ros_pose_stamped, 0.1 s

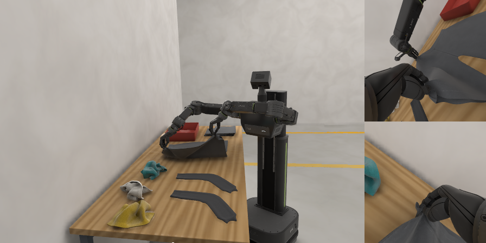R 640 -412 95, 13 10 -99, 57 -82 0, 0, tips 10 44 100, 19 47 104, 4 52 105, -11 46 102, -23 46 92. L 443 -124 199, 15 8 -99, -42 91 1, 0, tips 17 -41 101, 19 -51 106, 3 -47 105, -10 -44 102, -23 -45 92. Base. Camera 1767 953 676, -67 -70 -22, -71 70 -6
right_pose: {position: {x: 0.6403, y: -0.4120, z: 0.0955}, orientation: {x: -0.951, y: -0.297, z: -0.079, w: 0.027}}
right_gripper: {position: 0.0000}
right_thumb: {thumb_x: 0.0100, thumb_y: 0.0439, thumb_z: 0.0998}
right_index: {index_x: 0.0188, index_y: 0.0474, index_z: 0.1045}
right_middle: {middle_x: 0.0041, middle_y: 0.0518, middle_z: 0.1054}
right_ring: {ring_x: -0.0109, ring_y: 0.0456, ring_z: 0.1019}
right_little: {little_x: -0.0233, little_y: 0.0462, little_z: 0.0916}
left_pose: {position: {x: 0.4427, y: -0.1236, z: 0.1987}, orientation: {x: -0.212, y: 0.974, z: 0.021, w: 0.083}}
left_gripper: {position: 0.0000}
left_thumb: {thumb_x: 0.0166, thumb_y: -0.0407, thumb_z: 0.1015}
left_index: {index_x: 0.0193, index_y: -0.0513, index_z: 0.1059}
left_middle: {middle_x: 0.0032, middle_y: -0.0473, middle_z: 0.1047}
left_ring: {ring_x: -0.0105, ring_y: -0.0436, ring_z: 0.1022}
left_little: {little_x: -0.0230, little_y: -0.0452, little_z: 0.0921}
base: {forward: 0.0000, left: 0.0000, turn_left: 0.000}

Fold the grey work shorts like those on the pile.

right_pose: {position: {x: 0.6415, y: -0.4112, z: 0.0952}, orientation: {x: -0.951, y: -0.297, z: -0.079, w: 0.027}}
right_thumb: {thumb_x: 0.0174, thumb_y: 0.0670, thumb_z: 0.0836}
right_index: {index_x: 0.0166, index_y: 0.0301, index_z: 0.0959}
right_middle: {middle_x: 0.0042, middle_y: 0.0400, middle_z: 0.1002}
right_ring: {ring_x: -0.0108, ring_y: 0.0455, ring_z: 0.1022}
right_little: {little_x: -0.0232, little_y: 0.0462, little_z: 0.0917}
left_pose: {position: {x: 0.4439, y: -0.1226, z: 0.1984}, orientation: {x: -0.212, y: 0.974, z: 0.021, w: 0.083}}
left_thumb: {thumb_x: 0.0183, thumb_y: -0.0677, thumb_z: 0.0833}
left_index: {index_x: 0.0160, index_y: -0.0273, index_z: 0.0949}
left_middle: {middle_x: 0.0037, middle_y: -0.0396, middle_z: 0.1005}
left_ring: {ring_x: -0.0105, ring_y: -0.0435, ring_z: 0.1022}
left_little: {little_x: -0.0228, little_y: -0.0460, little_z: 0.0921}
base: {forward: -0.0054, left: -0.0034, turn_left: 0.000}
